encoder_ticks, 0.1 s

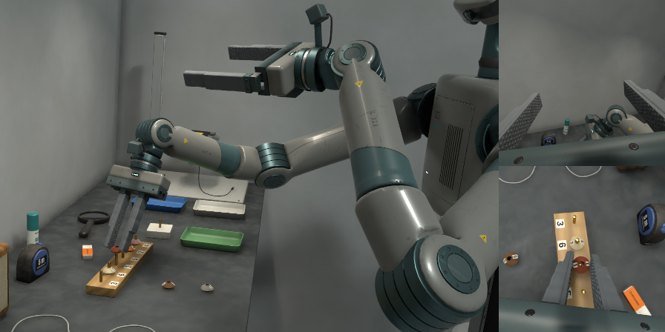R joints 61 9 -41 64 -122 82 -30, 802 -6 67, 22 47 -86, 90 -43 0, 25. L joints 61 46 -28 136 47 -64 -122, 626 149 469, 82 -56 -7, -52 -79 32, 128. Torso joints 672. Camera 633 1134 523, -8 -97 -22, -99 6 9
2741,2152,1581,2775,659,2985,1704,25,2737,2570,1727,3596,2581,1316,661,128,672

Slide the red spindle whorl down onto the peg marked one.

2739,2151,1580,2774,658,2982,1702,22,2737,2570,1727,3596,2581,1316,661,128,672
